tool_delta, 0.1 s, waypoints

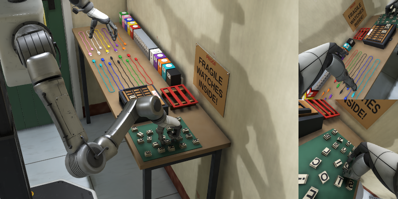R 79 1030 1233, -6 100 -3, 90 7 43, 17, tips 15 28 134, 16 75 135, 7 47 80, -11 44 71. L -235 810 1774, 0 100 0, -100 0 8, 104, tips 9 10 133, 25 -112 135, 6 -113 135, -11 -113 131. Base. Camera 1048, 0 56 83, 100 0 0

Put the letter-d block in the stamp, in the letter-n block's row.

R500500501500500501501t500501500i500500500m500500500r500500500 L499500500500500499500 B500500500
